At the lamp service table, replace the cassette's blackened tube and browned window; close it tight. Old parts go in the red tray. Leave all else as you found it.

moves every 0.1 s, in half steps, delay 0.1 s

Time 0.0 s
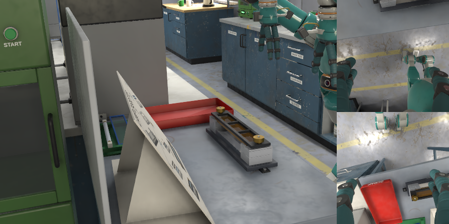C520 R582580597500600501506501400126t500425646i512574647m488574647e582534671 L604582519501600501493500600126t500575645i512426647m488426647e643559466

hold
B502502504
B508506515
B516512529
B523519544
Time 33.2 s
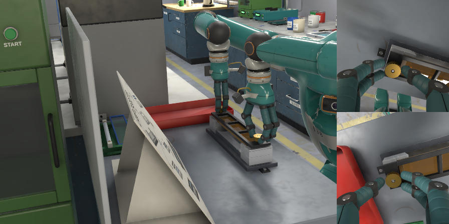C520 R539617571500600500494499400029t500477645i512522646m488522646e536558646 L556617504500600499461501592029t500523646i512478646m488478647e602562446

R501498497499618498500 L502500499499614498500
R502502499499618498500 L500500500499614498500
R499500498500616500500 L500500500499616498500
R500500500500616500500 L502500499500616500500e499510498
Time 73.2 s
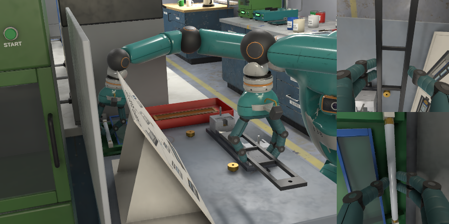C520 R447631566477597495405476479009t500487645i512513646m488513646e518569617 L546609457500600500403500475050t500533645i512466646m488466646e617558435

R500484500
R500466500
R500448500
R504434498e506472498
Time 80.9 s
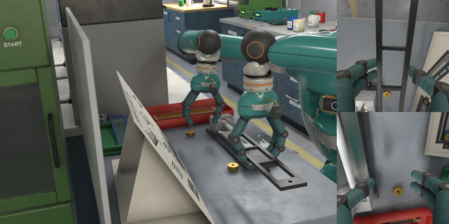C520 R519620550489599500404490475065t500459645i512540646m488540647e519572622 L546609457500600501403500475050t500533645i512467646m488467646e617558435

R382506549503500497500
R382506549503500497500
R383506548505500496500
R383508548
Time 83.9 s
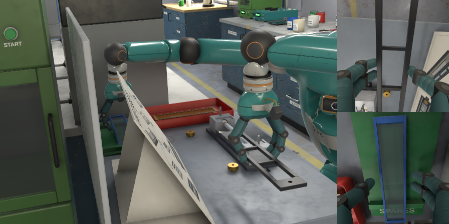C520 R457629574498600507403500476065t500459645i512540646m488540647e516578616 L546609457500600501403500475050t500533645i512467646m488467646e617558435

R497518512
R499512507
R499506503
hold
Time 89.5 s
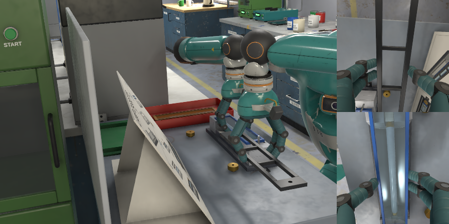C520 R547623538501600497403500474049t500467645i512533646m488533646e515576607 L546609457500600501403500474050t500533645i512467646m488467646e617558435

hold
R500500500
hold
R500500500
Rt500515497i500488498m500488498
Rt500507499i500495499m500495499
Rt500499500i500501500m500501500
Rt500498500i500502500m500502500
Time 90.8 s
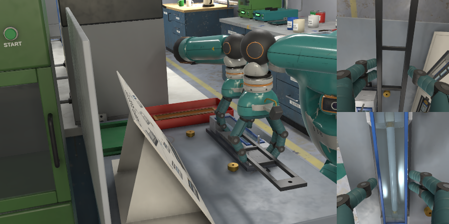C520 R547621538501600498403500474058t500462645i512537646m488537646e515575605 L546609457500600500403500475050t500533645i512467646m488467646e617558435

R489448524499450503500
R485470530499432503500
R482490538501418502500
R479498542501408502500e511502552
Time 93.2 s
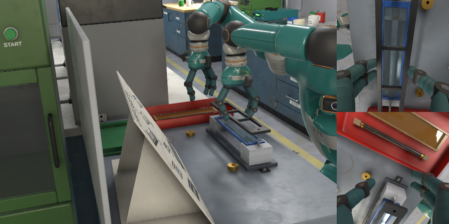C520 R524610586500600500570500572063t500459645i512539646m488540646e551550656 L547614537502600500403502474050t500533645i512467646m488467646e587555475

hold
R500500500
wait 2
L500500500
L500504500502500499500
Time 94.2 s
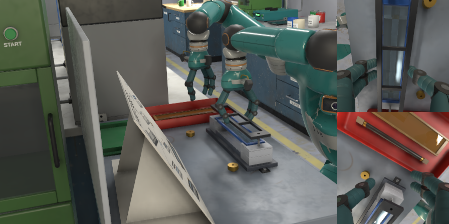C520 R524610587500600500567500575063t500459645i512539646m488540646e552549656 L547616537502600501403502474050t500533645i512467646m488467646e587557474

L500510500
L500510500
L500510500
L500510500
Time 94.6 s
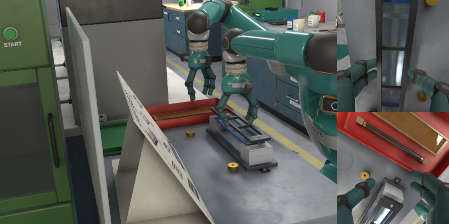C520 R524610587500600500567500575063t500459645i512539646m488540646e552549656 L548619537502600501403502474050t500533645i512467646m488467646e587558474

L500510500
L501512502
L501512502
L500510500
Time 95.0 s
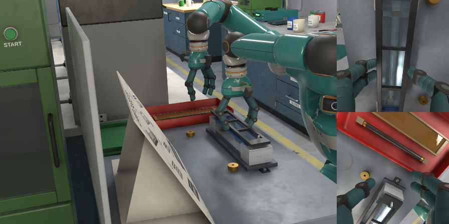C520 R524610587500600500567500575063t500459645i512539646m488540646e552549656 L548621537502600501403502474050t500533645i512467646m488467646e586559474

L500506500
hold
hold
R498504496t500505500i500495500m500495500 L500502500t500483496i500514498m500514497
R496508491500498500500 Lt500497500i500502500m500503500
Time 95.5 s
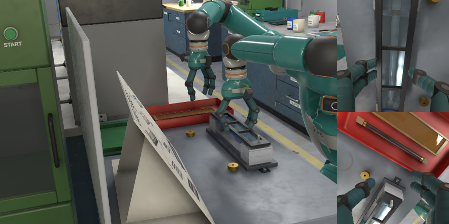C520 R524610587500600500567500574063t500459645i512539646m488540646e552549656 L548622537502600501403502474050t500533645i512467646m488467646e586560474

R491512484500496500500t500505500m500495500 L500500500500502500500t500501500i500499500m500499500
R489516481500494500500m500498500 L500498500t500502500i500498500m500498500
R489520479500494500500t500508499i500494499m500494499 L500486500t500503500i500497500m500497500
R487520475500494500500t500503500i500498500m500498500 L500472500i500497500m500497500
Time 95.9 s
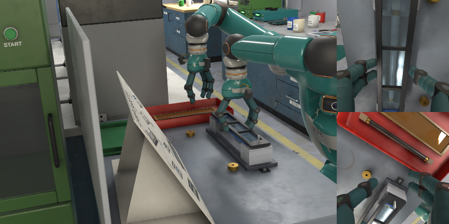C520 R523612584500600500565500576054t500464645i512535646m488535646e547553654 L548622537502600501403502475054t500536646i512465647m488465646e586560474

R487520475500494500500t500499500i500500501m500499500 L500472500t500502500
R487520475500494500500i500502501m500502501 L501480497500496500500t500502500i500499500m500499500
R487522475500494500500 L498486486500482500500
R487522475500494500500 L494492470498462501500
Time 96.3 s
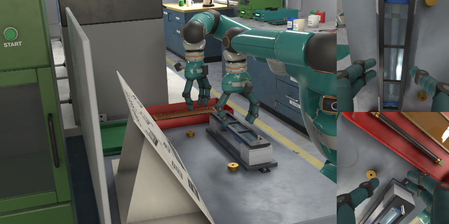C520 R520617578500600500561500579050t500466645i512534647m488533646e540560651 L548617537502600501403502474059t500538646i512462647m488462646e587557474

R489522474500494500500 L488496451498440501500
R489520474499494503500 L486496436498422501500e522480465
R487520475499494503500 L483494425500408500500
R487520475500492500500 L483492420500400500500
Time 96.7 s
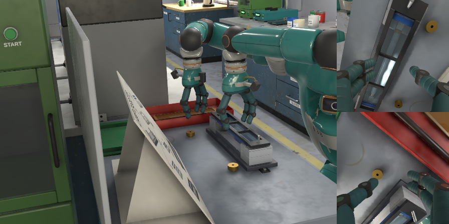C520 R517621573500600500557500582052t500465645i512534647m488534647e533567646 L545616527501600500422501438060t500539646i512462647m488462646e590554468

R487522475500492500500 L482492417498396501500
R487520475500494500500 L481496419498398501500
R489518479500496500500 L484508426498408501500
R491516480500496500500 L486526436498420501500
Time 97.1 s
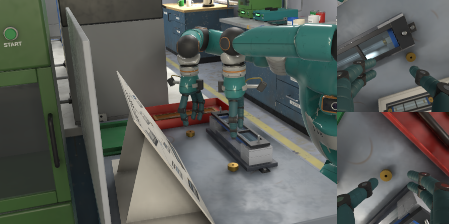C520 R515626568500600500553500585052t500465645i512534647m488534647e528573641 L541614510501600500485500401060t500539646i512462647m488462646e596551460

R494512485500496500500 L488546453498440501500
R496508491 L493556468501460502500
L497552484501480502500
L498538496
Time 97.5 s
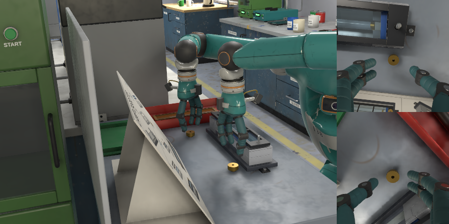C520 R513629565500600500551500586052t500465645i512534647m488534647e526577638 L539623499500600500531500405060t500539646i512462647m488462646e598554455

R500500500 L498526501
L500516500
L500508500
hold
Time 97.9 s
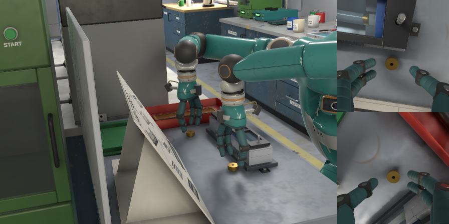C520 R513629564500600500551500586052t500465645i512534647m488534647e526577638 L539629499500600500534500406060t500539646i512462647m488462646e597557454

hold
hold
R500510500t500505501i500495500m500495500 L501510502t500491500i500508500m500508500
R500522500 L501522502499500498500t500488500i500512500m500512500
R500526500t500505500i500495500m500494500 L500526500t500488500i500512500m500512500
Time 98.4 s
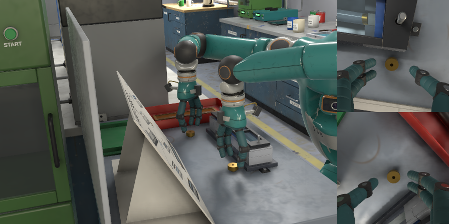C520 R513629564500600500551500586051t500466645i512533647m488534647e526577638 L539630499500600500534500406058t500538646i512463647m488463646e597558454

R500522500t500506500i500494500m500494500 L500522500t500493498i500505499m500505499
R500516500501498502500t500503499i500498499m500498499 L500516500t500497500i500503500m500502500
R499510498t500508498i500494498m500494498 L500510500t500493498i500505499m500504499
R499506498500500500500t500503499i500497499m500497499 Lt500486496i500511497m500511498
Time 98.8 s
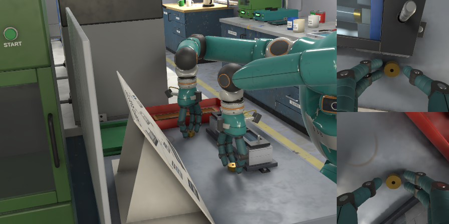C520 R513634564500600500551500586038t500472646i512527647m488527647e526579638 L539635499501600500533500406036t500526645i512473646m488473646e596560454

R500502500t500508498i500494499m500493499 L500502500t500498500i500502500m500501500
Rt500500501i500500501m500500501 Lt500505502i500497501m500498501
Rt500497501 Lt500509503
Rt500501501i500498501m500498501 Lt500499501i500502501m500502501
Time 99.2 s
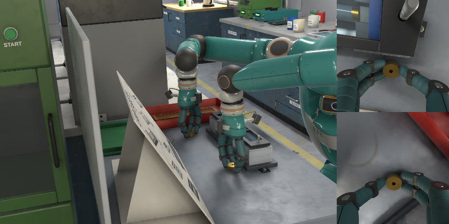C520 R513635564500600500551500586027t500478644i512522646m488522646e525579638 L539636499501600500533500406027t500521644i512478646m488477646e596561454

Rt500503501i500491501m500491501 L498500501501500502500i500510500m500510500
R502500499t500509500i500494500m500495500 Lt500495500m500510500
Rt500504500i500495500m500495500 Lt500495500i500505500m500505500
Rt500501499m500498499 Lt500499500i500501500m500499500
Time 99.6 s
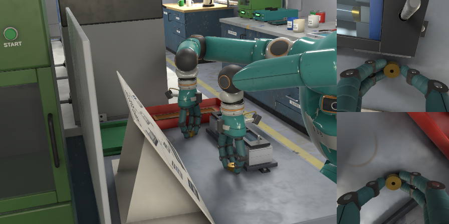C520 R513635564500600500551500586022t500479646i512518647m488519647e525579638 L539636499500600500533500406022t500521645i512482647m488482647e596561454

Rt500504498i500495498m500492498 L500502500t500494498i500503499m500503499
Rt500510496i500491497m500489496 Lt500489496i500508497m500508497
Rt500514495i500490496m500487496 Lt500486494i500511496m500511496
R500498500t500512496i500493498m500491497 L500498500t500487495
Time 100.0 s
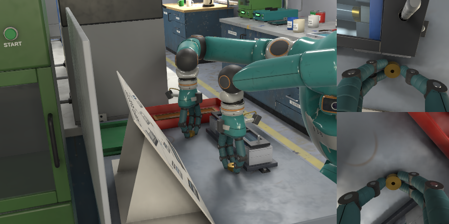C520 R513635564500600500551500586019t500480645i512516646m488517647e525579638 L539636499500600500533500406019t500519645i512483647m488483646e596561454

R500484500t500509497i500495498m500492497 L500484500t500487495i500511496m500511496
R503466501 L500468500
R512448503500496500500 L500448500
R527436506500492500500t500510497i500494498m500491497 L503432501
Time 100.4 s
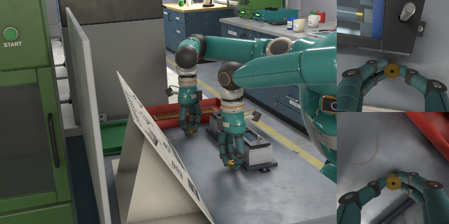C520 R513632564500600500551500586018t500481645i512516646m488517647e526578638 L539633499500600500533500406018t500518645i512484646m488484646e596559454

R542430510500488500500t500511496i500493498m500490497 L512420503500504500500
R556430513500484500500t500512495i500492497m500489496 L527414508500508500500e523448499
R565428515500482500500t500513495i500491497m500488496 L544418512500512500500
R569432518502480499500 L556436515500516500500
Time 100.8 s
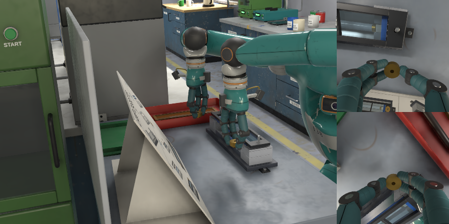C520 R522617566499600500543500590018t500481645i512516646m488517647e527572640 L541616500500600500531500405018t500518645i512484646m488484646e600551454

R564466516501482497500 L558476514500518500500
R556502513499484498500e517480514 L553512512499516498500
R542518510499488498500e515488515 L540524511499512498500
R527514506500492500500e508492509 L525518509500508500500
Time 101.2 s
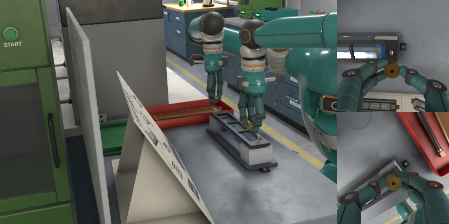C520 R535610569500600500531500595018t500482645i512515646m488517647e530567642 L553610503499600500519500402018t500518645i512484646m488484646e606545450

R512508503 L512508503
L504502500
R500502500501500497500 L500502500501500497500
L500500500
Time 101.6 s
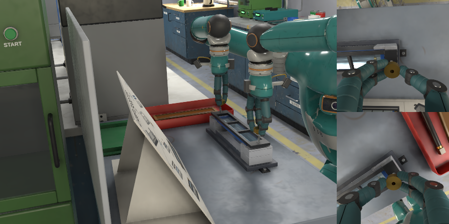C520 R539611570499600500527500596018t500482645i512515646m488517647e532565644 L557612504499600500516500401018t500518645i512484646m488484646e607546449

hold
hold
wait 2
R498500501 L498500501
R498502501 L499504503
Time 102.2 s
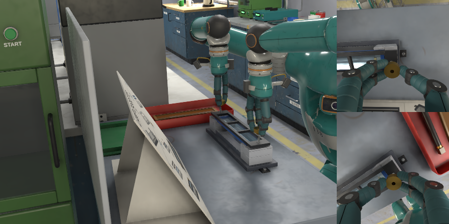C520 R539612570501600500527500596018t500482645i512515646m488517647e531566644 L557612504500600500516500401018t500518645i512484646m488484646e607546449

R498506501 L501508502
R500510500 L500512500
R500512500 L500512500
R500512500 L500512500
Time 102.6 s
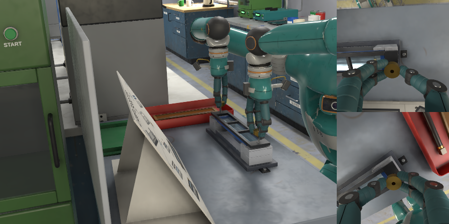C520 R539613570501600500527500596018t500482645i512515646m488517647e532566644 L557614504500600500516500401018t500518645i512484646m488484646e606547449

R500512500 L500510500
R500512500 L500510500
R500510500 L500510500
R500510500 L500510500
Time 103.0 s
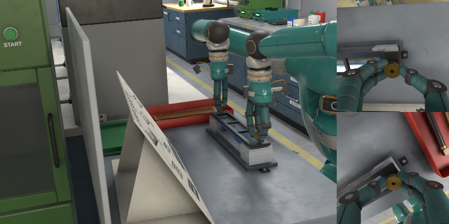C520 R538616570501600500527500596018t500482645i512515646m488517647e532566644 L557616504500600500516500401018t500518645i512484646m488484646e606548449

L500508500
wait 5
L499500498
hold
hold
R500500500499548503500t500514495i500490497m500486495 L499500498498548501500t500486495i500512496m500512496
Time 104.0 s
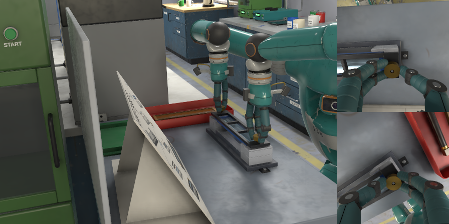C520 R539617570501600500527500596018t500481645i512515646m488517647e532567644 L557618504500600500516500401018t500518645i512484646m488484646e605549449

R500500500499596503500t500515494 L499502498498596501500t500485494i500513495
R500500500500616500500i500489496m500485494 L499502498498616501500m500513495
R500502500499618498500i500490496 L499502498500618500500t500485494i500514495e499518492
R500500500497618499500 L499502498499618498500
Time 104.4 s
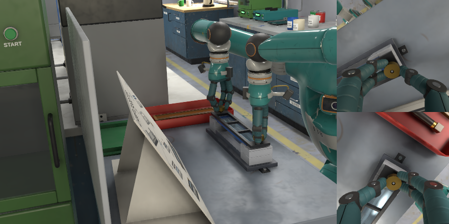C520 R539617571499600500574500567018t500482645i512515646m488517647e532566644 L556618504499600500461500408018t500518645i512484646m488484646e605552447

R500500500497618499500m500487495 L498502496497616499500
R500500500499618498500 L500502496498616501500i500513495
R500500500500618500500 L500502496498618501500
R500500500500618500500 L498500496497618499500
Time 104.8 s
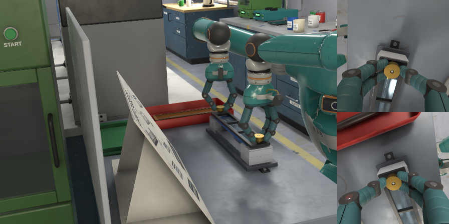C520 R539617571500600499599500487017t500482645i512515646m488517646e533565645 L556618504499600500405499469017t500518645i512484646m488484646e604556446

R500500500499618498500 L498500496497618499500e497516497
R499500498499618498500 L500502496499618498500
R499500498499618498500e502494499 L500502496499618498500
R499500498500618500500 L498500496498616501500
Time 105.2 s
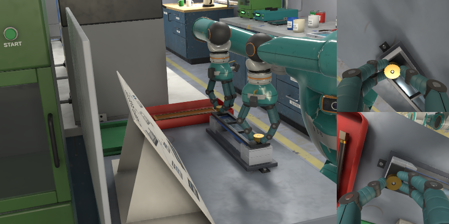C520 R539617571500600500555500416018t500482645i512515646m488517646e533565645 L556618504500600500415500553017t500519645i512485646m488484646e603560446

R499500498500618500500 L498500496498616501500
R499500498499618498500 L498500496497618499500e497512499
R499500498499618498500 L498500496497618499500
R499500498500618500500 L498500496500618500500
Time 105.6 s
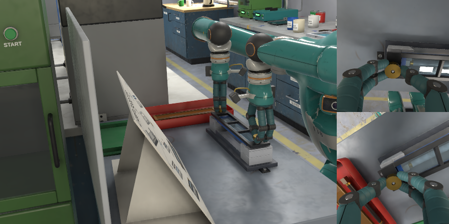C520 R539617571500600500472500404018t500482645i512515646m488517646e533564645 L557618504500600500485500599017t500519645i512485646m488485646e602564446

R499500498500618500500 L498500496499618498500
R497500499500618500500 L498500496497616499500t500483493i500511496m500511496e499508498
R497500499499618498500e503494501 L498500496498616501500
R497500499497618499500 L498500496500618500500
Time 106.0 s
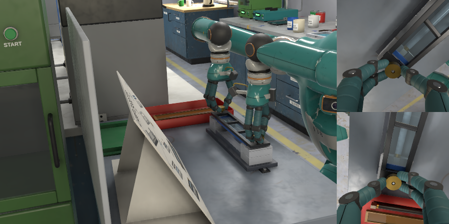C520 R539617570499600500409500459018t500481645i512515646m488517646e533564645 L557618505500600500565500576017t500520645i512485646m488485646e601567445

R497500499500620500500 L498500496497618499500
R497500499500620500500t500516494m500486495 L498500496497618499500
R497500499499618498500 L498500496500618500500
R498500501499618498500 L498500496500616500500
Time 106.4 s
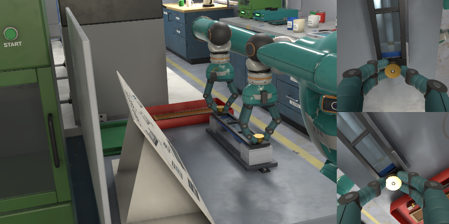C520 R539617570499600500410500544017t500481645i512515646m488517646e533564644 L557618505500600500600500499017t500519645i512485646m488485646e601570445

R498500501500610500500 L500500496498608501500
R498500501500570500500 L498500496498570501500
R500500500500526500500 L498500496
L498500496500504500500
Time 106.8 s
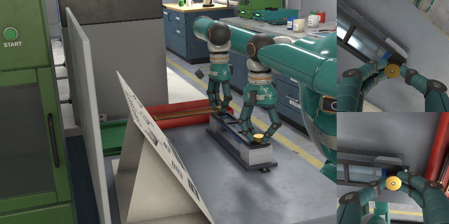C520 R539617570499600500462500592018t500481645i512515646m488517646e533563645 L557618504499600500575501434017t500519645i512484646m488484646e601572445

hold
hold
Rt500512496i500493498m500490497 Lt500488496i500510497m500509497
R501500497500494500500t500504499i500498499m500497499 L500500496500494500500t500496499i500503499m500503499e502492499
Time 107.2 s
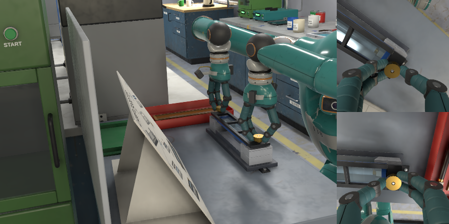C520 R539617570499600500463500593018t500481645i512515646m488517646e533563645 L557618504499600500573501432017t500519645i512484646m488484646e601572445

R502498499500478500500t500499500i500501500m500501500 L500500496500476500500t500501500i500499500m500499500e504486498
R502498499500454500500t500498500i500502500m500502500 L501498497500452500500t500502500i500498500m500498500
R502498499500422500500t500497500i500503500m500503500 L499498498500422500500t500504500i500497500m500497500
R502496499501396502500t500497500e502494499 L499498498500396500500
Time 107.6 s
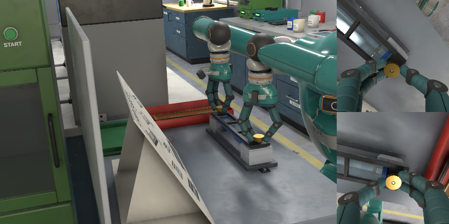C520 R539617570500600500442500581022t500479645i512518647m488519647e533563645 L557618504499600500587501451022t500520645i512481647m488482647e601571445

R500498500501386502500 L500498500500384500500
R500498500501382502500t500499500i500502500m500502500 L501498502501382502500t500499500
R501500502500382500500 L501498502501384502500t500499500
R501500502502382499500i500502500 L501500502503384501500i500498500m500499500
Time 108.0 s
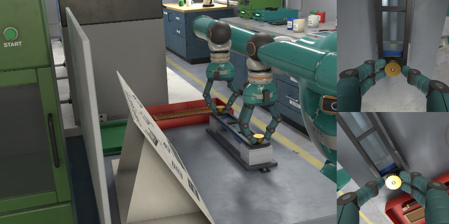C520 R539616570499600500401499511027t500477645i512520647m488521647e533563645 L557617504499600499595501532026t500522645i512480647m488480646e601568445

R498500501503382501500i500502500 L499500503503384501500m500498500e503482501
R498500501501380502500 L498500501500382500500
R498500501500380500500 L498498501500382500500t500501500
R501500502500382500500 L498500501501384502500
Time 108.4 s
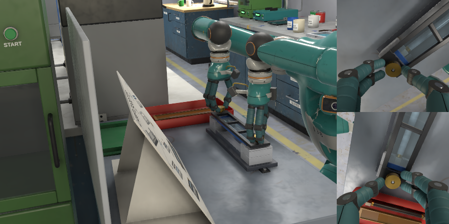C520 R539616571499600500428499431028t500477645i512522647m488522647e533564645 L557617504500600499537501593027t500522645i512478647m488478646e602565445

R500500500500382500500 L497500499501384502500
R498500501501382502500 L499500498503384501500e504484500
R497500499501382502500 L500500500503384501500
R499500498501382502500 L500500500501384502500
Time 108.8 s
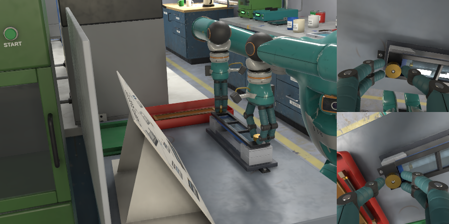C520 R539616571499600500506500400028t500477645i512522647m488522647e533564645 L556617504499600500455500589028t500523645i512478647m488478646e602562446

R500502500501380502500 L500502500500382500500e503482503
R498500501501380502500e503498501 L500500500502382499500
R498500501503382501500 L499500498500384500500
R499498498503382501500 L499500498501384502500e506476504
